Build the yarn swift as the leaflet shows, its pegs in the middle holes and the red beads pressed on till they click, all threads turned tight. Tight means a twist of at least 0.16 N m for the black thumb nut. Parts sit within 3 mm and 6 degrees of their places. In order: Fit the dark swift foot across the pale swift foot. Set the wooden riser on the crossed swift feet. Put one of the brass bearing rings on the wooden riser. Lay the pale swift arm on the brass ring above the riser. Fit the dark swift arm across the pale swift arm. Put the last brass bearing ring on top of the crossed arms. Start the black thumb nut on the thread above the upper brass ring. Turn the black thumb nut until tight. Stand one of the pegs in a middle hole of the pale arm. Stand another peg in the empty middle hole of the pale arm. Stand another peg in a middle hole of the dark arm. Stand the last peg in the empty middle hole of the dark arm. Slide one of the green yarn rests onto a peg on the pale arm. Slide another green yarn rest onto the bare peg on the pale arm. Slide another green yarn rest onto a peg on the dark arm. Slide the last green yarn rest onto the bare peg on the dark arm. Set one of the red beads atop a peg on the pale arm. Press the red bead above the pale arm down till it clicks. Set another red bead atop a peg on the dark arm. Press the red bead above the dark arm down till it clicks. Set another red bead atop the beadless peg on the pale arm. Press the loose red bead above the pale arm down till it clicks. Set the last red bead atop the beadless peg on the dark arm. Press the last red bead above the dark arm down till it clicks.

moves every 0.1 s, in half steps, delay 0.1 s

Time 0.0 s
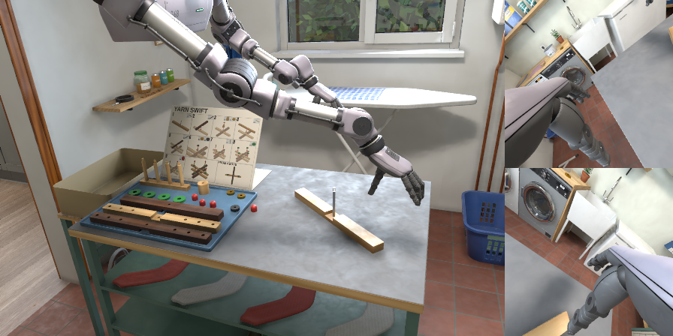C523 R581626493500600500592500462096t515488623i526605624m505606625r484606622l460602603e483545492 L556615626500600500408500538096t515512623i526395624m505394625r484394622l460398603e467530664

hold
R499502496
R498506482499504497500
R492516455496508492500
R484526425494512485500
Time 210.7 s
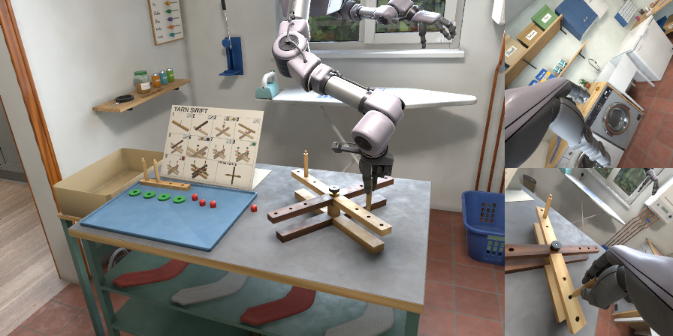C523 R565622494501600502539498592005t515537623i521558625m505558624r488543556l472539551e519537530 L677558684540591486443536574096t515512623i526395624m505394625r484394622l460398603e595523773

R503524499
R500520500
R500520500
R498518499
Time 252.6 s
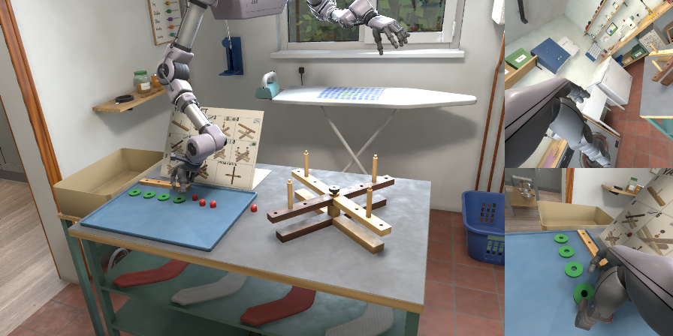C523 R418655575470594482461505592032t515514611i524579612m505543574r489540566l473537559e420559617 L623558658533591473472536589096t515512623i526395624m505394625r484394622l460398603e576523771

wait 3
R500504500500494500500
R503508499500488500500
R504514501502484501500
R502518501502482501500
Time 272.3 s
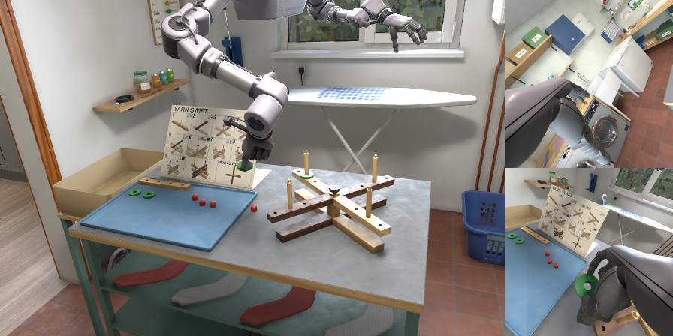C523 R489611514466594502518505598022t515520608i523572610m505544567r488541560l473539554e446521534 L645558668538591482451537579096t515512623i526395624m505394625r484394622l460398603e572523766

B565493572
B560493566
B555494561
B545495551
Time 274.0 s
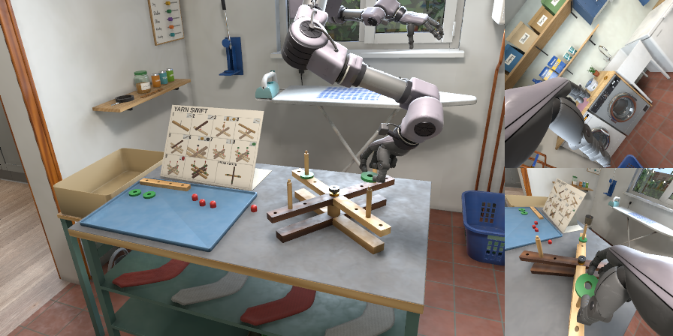C523 R566614495467594491487504599022t515520608i523572610m505544567r488541560l473539554e525528501 L667558687542591495429536561096t515512623i526395624m505394625r484394622l460398603e568523757

hold
hold
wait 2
R499510502497500497500
R499522504491498495500
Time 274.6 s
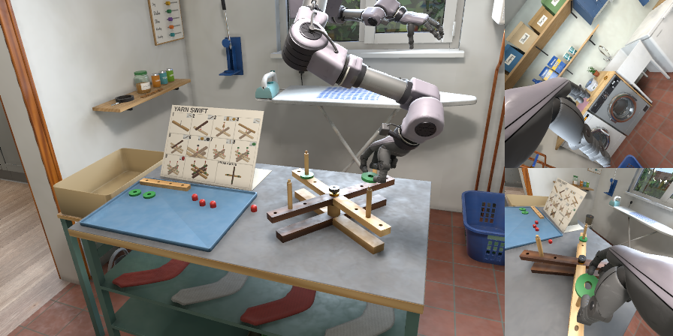C523 R566614495467594491486505599022t515520608i523572610m505544567r488541560l473539554e525528501 L667558687542591495430536561096t515512623i526395624m505394625r484394622l460398603e568523757

R497526503493498496500
R499526502
R501524498499500497500
R500522500498500499500
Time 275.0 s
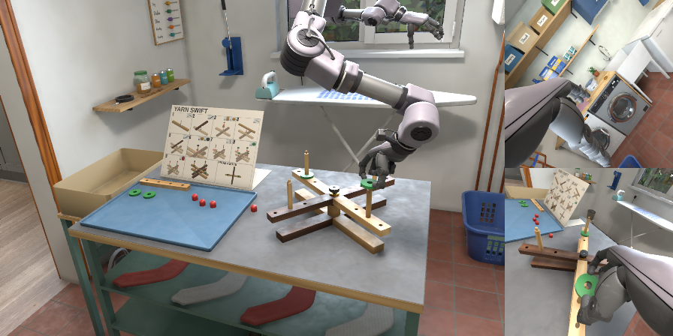C523 R566620495470594487486509599022t515520608i523572610m505544567r488541560l473539554e524532504 L667558687542591495430536561096t515512623i526395624m505394625r484394622l460398603e568523757

R500514500
hold
hold
hold
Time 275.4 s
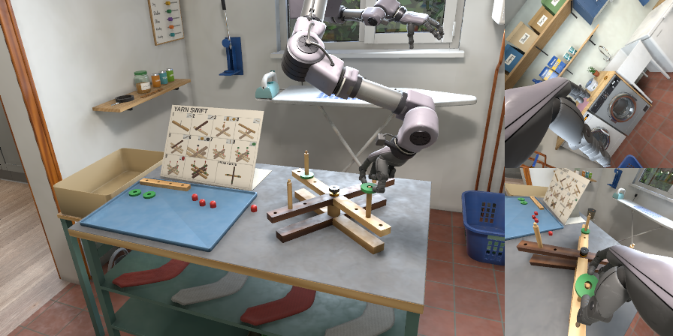C523 R566622495470594486486510598022t515520608i523572610m505544567r488541560l473539554e524535507 L667558687542591495430536561096t515512623i526395624m505394625r484394622l460398603e568523757

R500500500501500498500
hold
R500500500499500497500
R500500500499500497500
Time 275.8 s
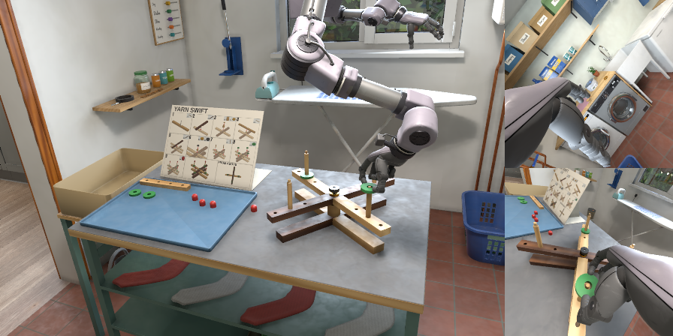C523 R566622495471595486486510598022t515520608i523572610m505544567r488541560l473539554e524535506 L667558687542591495430536561096t515512623i526395624m505394625r484394622l460398603e568523757

R500500500499500496500
hold
R500498500501500498500
R500500500501500498500
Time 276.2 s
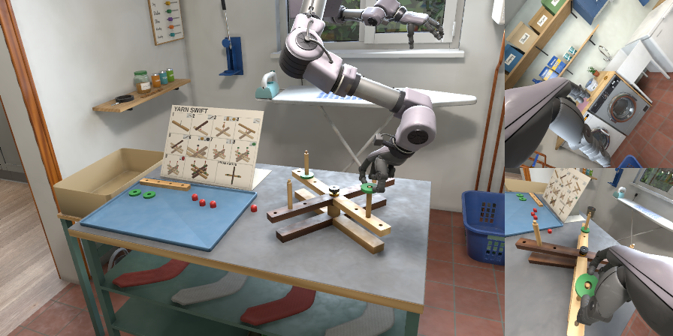C523 R566622495473595486486511598022t515520608i523572610m505544567r488541560l473539554e523533506 L667558687542591495430536561096t515512623i526395624m505394625r484394622l460398603e568523757

R501508498
R500518500501500498500
hold
hold
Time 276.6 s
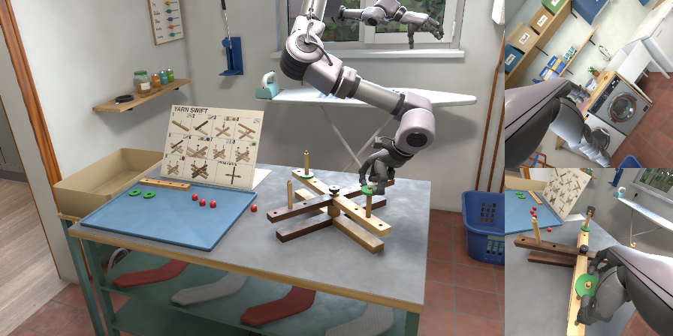C523 R566624495474596486486510598022t515520608i523572610m505544567r488541560l473539554e523535506 L667558687542591495430536561096t515512623i526395624m505394625r484394622l460398603e568523757

R501500498
hold
hold
hold
R500516500
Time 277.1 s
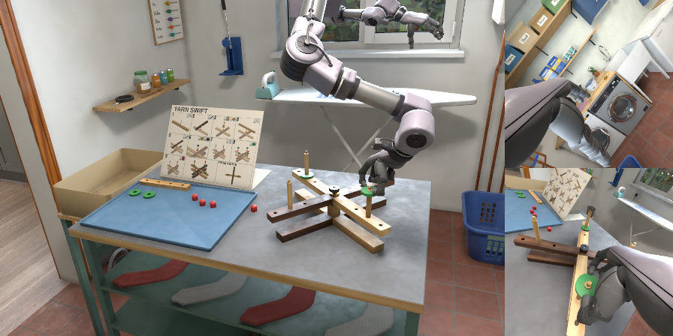C523 R566625495474596486486510598022t515520608i523572610m505544567r488541560l473539554e523535507 L667558687542591495430536561096t515512623i526395624m505394625r484394622l460398603e568523757

R499530502
R499538502
R500538500
R500540500
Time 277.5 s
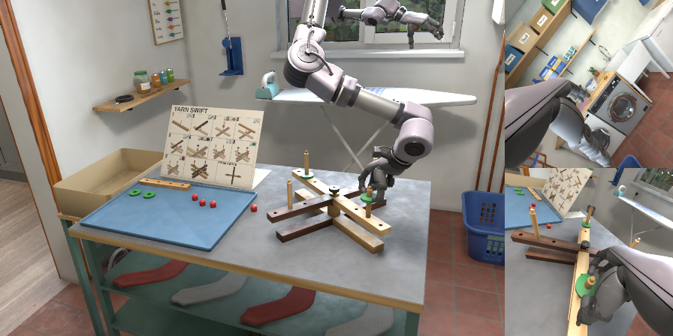C523 R566631495474596487486510599022t515520608i523572610m505544567r488541560l473539554e525540511 L667558687542591495430536561096t515512623i526395624m505394625r484394622l460398603e568523757

R500538500
R500538500
R500536500
R500534500
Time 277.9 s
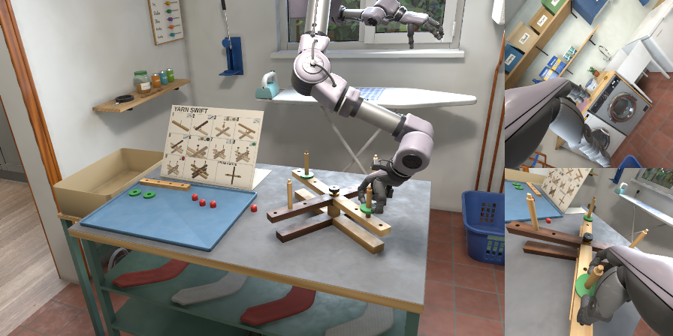C523 R566639495474596487486510599022t515520608i523572610m505544567r488541560l473539554e530548516 L667558687542591495430536561096t515512623i526395624m505394625r484394622l460398603e568523757

R500528500
R500516500
hold
hold
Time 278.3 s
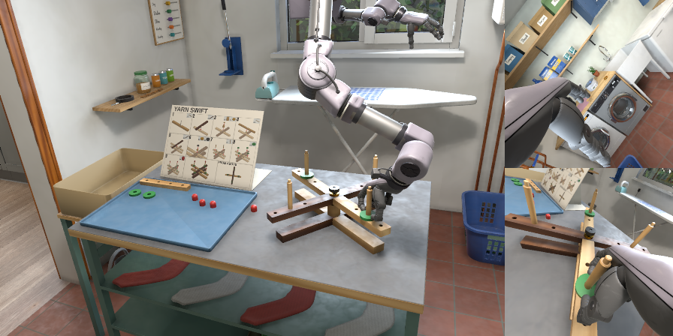C523 R566643495474596486486510598022t515520608i523572610m505544567r488541560l473539554e534551520 L667558687542591495430536561096t515512623i526395624m505394625r484394622l460398603e568523757

hold
Rt500503499r500501499
Rt500501500i500499500r500500499
Rt500499500i500501500r500499500
Rr500499501
Rt500499500i500501500
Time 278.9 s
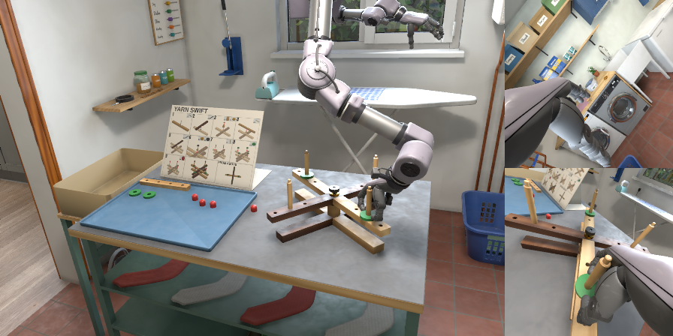C523 R566643495474596486486510598023t515520609i523573610m505544567r489541559l473539554e534551520 L667558687542591495430536561096t515512623i526395624m505394625r484394622l460398603e568523757

Rt500498500i500501500
Rt500496500i500503500
Rt500495502i500506502m500500502r500500502l500500502
Rm500500505r500500504l500499503
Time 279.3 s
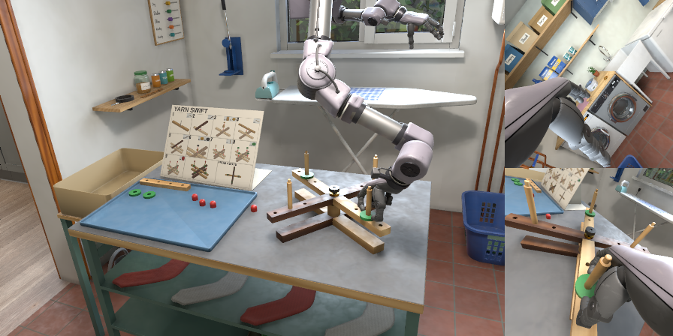C523 R566643495474596486486510598028t515516609i523575610m505544567r489541560l473539554e534551520 L667558687542591495430536561096t515512623i526395624m505394625r484394622l460398603e568523757

Rm500500505r500500504l500499504
R500498500m500500504r500500503l500499503
R500480500m500500503r500500502l500500502
R501460498
